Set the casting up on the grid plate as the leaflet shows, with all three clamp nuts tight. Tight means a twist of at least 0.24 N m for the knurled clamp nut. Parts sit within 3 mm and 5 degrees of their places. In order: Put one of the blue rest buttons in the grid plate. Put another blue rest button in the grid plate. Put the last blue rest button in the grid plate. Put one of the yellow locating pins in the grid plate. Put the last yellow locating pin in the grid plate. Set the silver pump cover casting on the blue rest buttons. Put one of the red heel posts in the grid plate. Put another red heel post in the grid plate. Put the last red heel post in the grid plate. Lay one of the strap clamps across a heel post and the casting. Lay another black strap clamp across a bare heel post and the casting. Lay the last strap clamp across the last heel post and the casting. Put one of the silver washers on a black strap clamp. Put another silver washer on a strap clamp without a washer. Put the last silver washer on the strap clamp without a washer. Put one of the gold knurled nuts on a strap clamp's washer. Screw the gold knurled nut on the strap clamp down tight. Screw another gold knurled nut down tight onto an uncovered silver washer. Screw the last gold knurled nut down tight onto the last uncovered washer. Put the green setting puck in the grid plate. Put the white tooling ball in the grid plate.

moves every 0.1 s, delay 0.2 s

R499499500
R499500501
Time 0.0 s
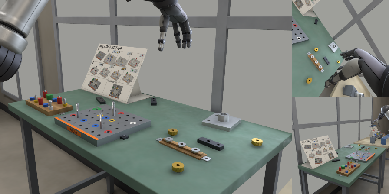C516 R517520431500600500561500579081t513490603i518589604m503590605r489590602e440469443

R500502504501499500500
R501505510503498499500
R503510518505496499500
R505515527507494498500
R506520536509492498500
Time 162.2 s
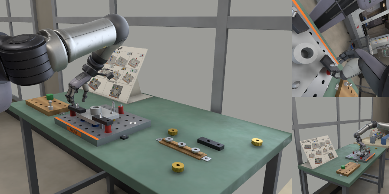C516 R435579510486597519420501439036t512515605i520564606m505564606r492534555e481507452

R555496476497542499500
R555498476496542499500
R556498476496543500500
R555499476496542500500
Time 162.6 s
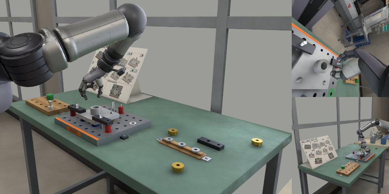C516 R453575503496598520402500478036t512515605i520564606m505564606r492534555e493503434

R556499476497542500500e520506440
R556499477497542501500e516509442
R557499477497543501500e513514443
R557500477497543502500
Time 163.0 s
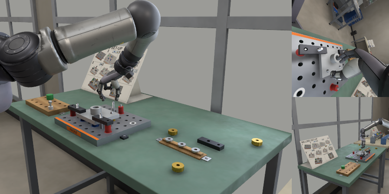C516 R471575496504599516403500524037t512515605i520564606m505564606r492534555e499504416

R555500478497542502500
R549500480497537502500e501507460
R541500483497532502500e492476481
R539500485498530501500e483450499
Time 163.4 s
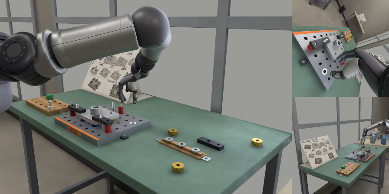C516 R491575487508599509427499568037t512515605i520564606m505564606r492534555e502509399

R544499483498533501500e477438509
R552498480498537501500e476444512
R559498477498541501500e479457510
R561499476499542502500e484471508
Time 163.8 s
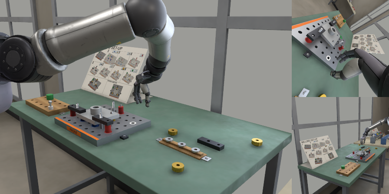C516 R501576483507600505449499586037t512515605i520564606m505564606r492534555e496494400

R561499477499543502500e488481505
R559499477499543502500
R558499477500543502500
R558499477500543502500
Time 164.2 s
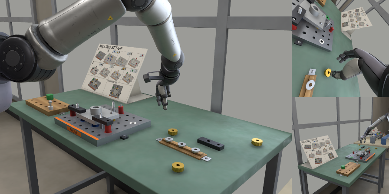C516 R520576475506600500492500600037t512515605i520564606m505564606r492534555e492486402

R558499477501543503500
R558501477501542503500
R555512478501540502500
R551527479501537502500
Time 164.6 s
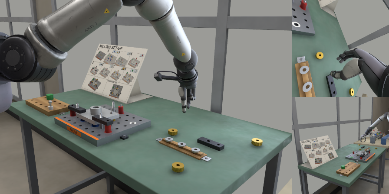C516 R538576468502600499537501593037t512515605i520564606m505564606r492534555e491484406

R538544485501528501500
R524556490501518500500
R511555495
R504547497
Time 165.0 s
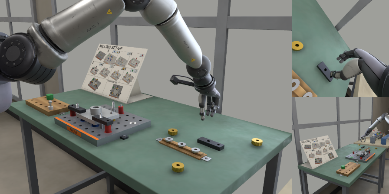C516 R553584462499600499569501573037t512515605i520564606m505564606r492534555e495492412

R500530498
hold
hold
R499501500
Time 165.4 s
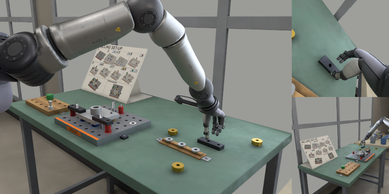C516 R556598461499600500572501569037t512515605i520564606m505564606r492534555e499501412

hold
hold
R499504500
R498509500t500503499i500498499m500498499
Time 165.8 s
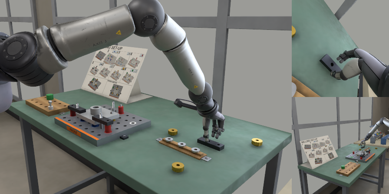C516 R556599461500600500572500569037t512515605i520564606m505564606r492534555e499502412

R498513500t500502500i500499500
R498513500i500499500
R499509500
hold
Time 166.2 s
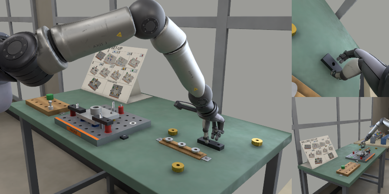C516 R555602461500600500572501569033t512517604i520562605m505563605r492534555e500504412

hold
Rt500505500i500495500m500496500
Rt500506500m500495500
Ri500495500
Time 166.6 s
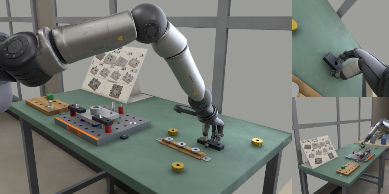C516 R555604461500600500572500569033t512517605i520562605m505562605r492534555e500505412

Rt500501500i500499500m500495500
Rt500504499i499497500m500499500
Rt501511497i499494498m500496498r500500498
Rt502518495i499491498m500494497
Rt502518494m500493497r500500497
Ri499491498m500492498
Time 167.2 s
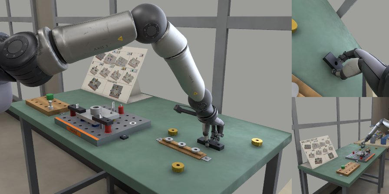C516 R555604461500600500572500569024t513521605i520558605m505558605r492534554e500505412

Rt501517495r500500498
Rr500500498
Rr500500498
hold
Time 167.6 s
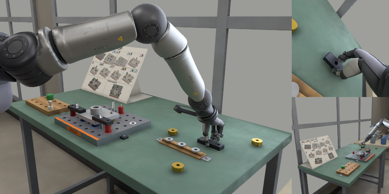C516 R555604461500600500572500569023t513522604i520558606m506557605r492534550e500505412

Rr500500498
hold
R499496500
R498485501r500501498
R497471502
R493453505500497500500
R487440507500494500500
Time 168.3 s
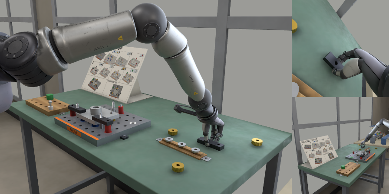C516 R555602461500600500572501569023t512522604i520558606m506558605r492534548e500503412

R477436514500489500500r500501499
R467440520500484500500
R457452527500478500500
R448465533500473500500
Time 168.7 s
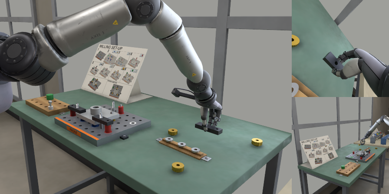C516 R551586464500600500567500574023t512522604i520558606m506558605r492535547e493489412

R442478537500470500500
R439487539500468500500
R438493540500468500500
R437496541500467500500
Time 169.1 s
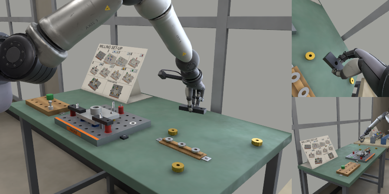C516 R536575474500600500544500590023t512522604i520558606m506558605r492536546e489483410

R437498541500468500500
R437499541500467500500e500505520
R438498541500468500500
R437498541500467501500
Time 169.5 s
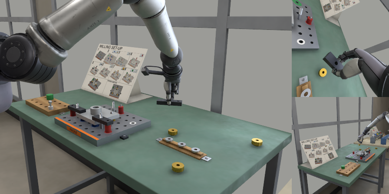C516 R515574489500600499506501600023t512522604i520558606m506558605r492536546e489484414

R437498541500468501500
R437498541501467501500
R437499540501468500500t503517495m499491496
R437500540501468500500
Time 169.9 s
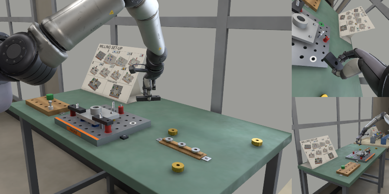C516 R498574500500600499476501597023t512522604i520558606m506558605r492536546e489486423

R438504539500468500500
R441508538500470501500
R452513530500476501500
R466517521501483501500
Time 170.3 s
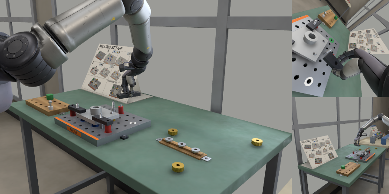C516 R479575513501600499444501583023t514522604i520558606m505557605r492536546e486491436

R481513510
R491507504t500517495m500493497
hold
hold
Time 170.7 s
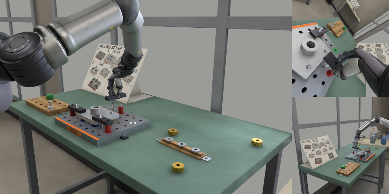C516 R469580520500600499429501571023t514522604i520558606m505557605r492536546e484496443

hold
hold
hold
hold
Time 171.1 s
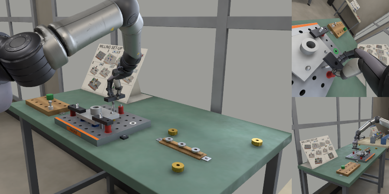C516 R468580520500600500429500571023t512522604i520558606m505558605r492536546e484497443

hold
R500498499
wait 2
R499499498
R499502498
R499504497
R499505497
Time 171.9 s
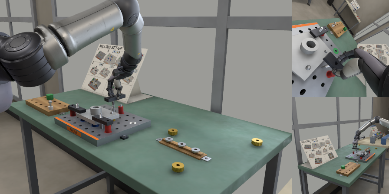C516 R469581520500600500429500571023t512522604i520558606m505558605r492536546e484497443

R498505498
R498506499
R498506499
R499507499
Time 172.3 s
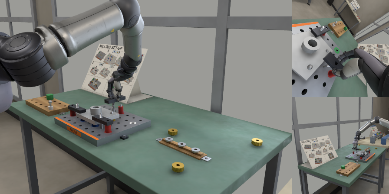C516 R469583519500600500429500571023t512522604i520558606m505558605r492536546e485498443

R499506499
R499506499
R499506499
R499506499
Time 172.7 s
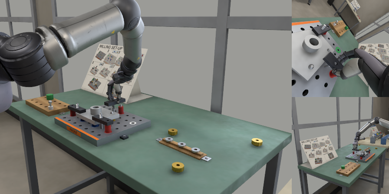C516 R469585519500600500429500571023t512522604i520558606m505558605r492536546e485500444

R499506499
R499506499
R499506499
R499507499
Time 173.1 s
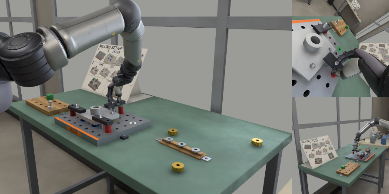C516 R469588519500600500429500571023t512522604i520558606m505558605r492536546e485501445

R499506499
R499504499
hold
hold
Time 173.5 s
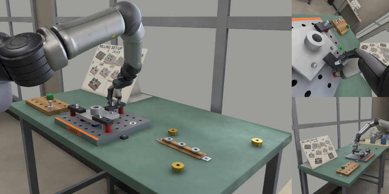C516 R469590519500600500429500571023t512522604i520558606m505558605r492536546e485503445

hold
R499500499t501508498i500495499m500496499
Rt501500500i500500501m500499500
Rt500498500i500502500m500501500
Rt500497500i500503500m500503500
Rt500497500i500504499m500504500
Rt500496500i500504500m500504500
Rm500502500r500499502
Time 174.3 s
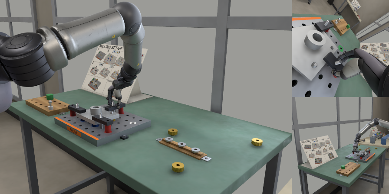C516 R468590519500600500429500571028t512519604i520560606m505560605r492536546e486503445

R499499500i500501500r500499504
Rr500499504
Rr500499505
Rr500499505
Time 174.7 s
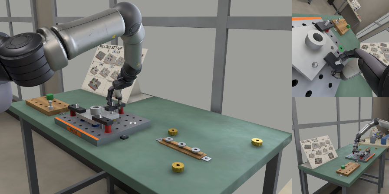C516 R469591519500600500429500571034t512516604i520563606m505563605r492535549e486503445

hold
Rr500500503
hold
hold
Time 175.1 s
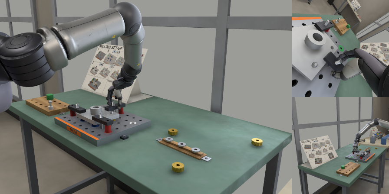C516 R469591519500600500429500571034t512516604i520563606m505563605r492534555e486503445

R499486500
R499471500
R499452499
R501440496500502500500
R512442486500511500500
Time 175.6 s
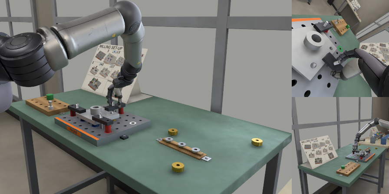C516 R469586520500600500429500571034t512516604i520563606m505563605r492534556e485499444

R524453473499521500500
R536471461500531500500
R543484453500537500500
R546494450500541500500
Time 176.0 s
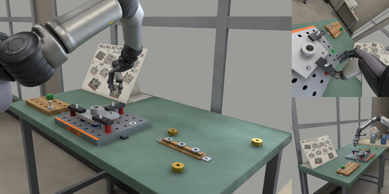C516 R473570515500600500439500579035t512516604i520563606m505563605r492534556e485487433

R547497448500542500500
R547499448499543500500
R548499448499543500500
R548499448499543500500
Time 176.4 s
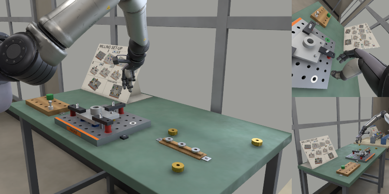C516 R487567500500600500477500597035t512516604i520563606m505563605r492534556e483478418

R549499448499543499500
R549499448499543499500
R549500448499543499500
R548505449500542499500
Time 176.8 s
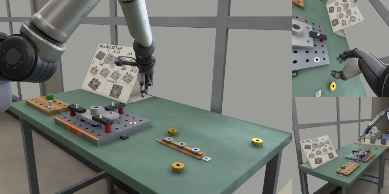C516 R502567484499600500523500597035t512516604i520563606m505563605r492534556e478471411

R545513452500539499500
R534531464499530499500
R521550478499519499500e531527508
R509564490
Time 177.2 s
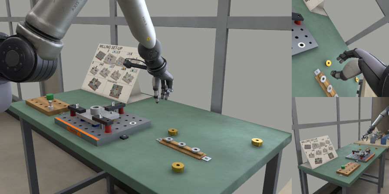C516 R517569468499600501562500578035t512516604i520563606m505563605r492534556e476469411

R503568496
R501560498
R499546499
R499528499
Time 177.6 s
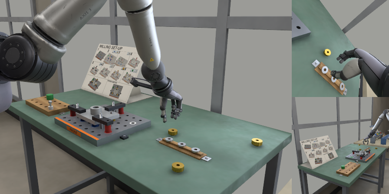C516 R521588464499600500571501571035t512516604i520563606m505563605r492534556e489482412

hold
R499505500
hold
hold
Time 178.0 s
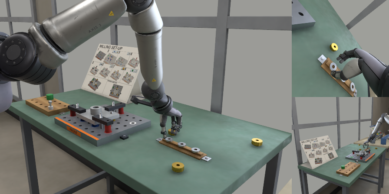C516 R520598464500600500571500570035t512516604i520563606m505563605r492534556e493489412

hold
R499499500
hold
R498499501
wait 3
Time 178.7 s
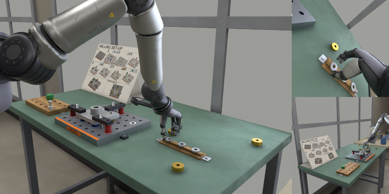C516 R520598464500600500571500570035t512516604i520563606m505563605r492534556e493489413

hold
R499507500t501502500i500498500m500499500
R499513500t501507499i499496499m500497499r500500498
R499513500t500505500i500494500m500495500r499500500
Rt500504500i500495500r500500501
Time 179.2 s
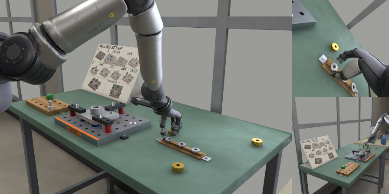C516 R520599464500600500571500570033t512517604i520562606m505562605r492534556e494490413

R499503500t500502501i500496501m500496501r500500501
Rt500503500i500495500m500496500
Rt500504500i500494500m500495500
Rt500501500i500497500m500499500
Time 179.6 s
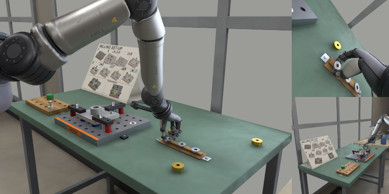C516 R520602464500600500571500570023t513521605i520557606m505558605r492534556e495492413

Rt500505499i499497499m500499499r500500499
Rt501510497i499496498m500497498r500500497
Rt501513496i499495498m500495498
hold
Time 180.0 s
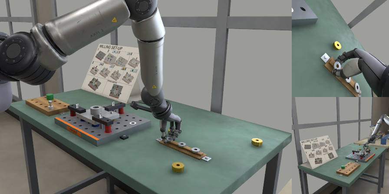C516 R520602464500600500571500570020t512522604i520554606m505556605r492534555e495492413

Rt501511497i499494498m500494498r500500498
Rr500500498
Rr500500498
hold
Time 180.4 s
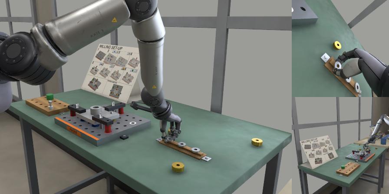C516 R520602464500600500571500570019t513524604i520554605m506556605r492534552e495492413

Ri499495499r500500498
hold
R499497500
R499485500r500501498
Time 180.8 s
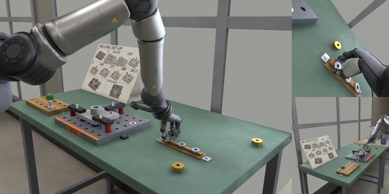C516 R520602464500600500571500570019t513524604i520554605m506556605r492534550e495492413

R497471502
R492454507500499500500
R484443514500498500500
R474443524500497500500m499494498r500501499
